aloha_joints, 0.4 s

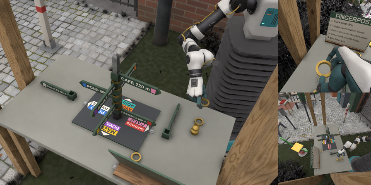R joints 8 42 116 45 -68 47, 502 -322 206, 14 49 -86, 95 -31 -2, 27, tips 16 18 107, 17 76 107, 6 45 62, -10 43 56, -22 42 51. Torso joints 344. Base. Camera 1387 -584 1187, -68 -4 -73, -11 99 4
[0.134, 0.738, 2.017, 0.789, -1.190, 0.823, 0.29, 0.016, 0.018, 0.107, 0.017, 0.076, 0.107, 0.006, 0.045, 0.062, -0.010, 0.043, 0.056, -0.022, 0.042, 0.051, 0.344, 0.000, 0.000, 0.000]

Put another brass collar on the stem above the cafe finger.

[0.332, 0.802, 1.964, 0.697, -1.378, 1.046, 0.12, 0.017, 0.028, 0.105, 0.018, 0.066, 0.104, 0.006, 0.045, 0.062, -0.010, 0.042, 0.056, -0.022, 0.042, 0.051, 0.344, 0.000, 0.000, 0.000]
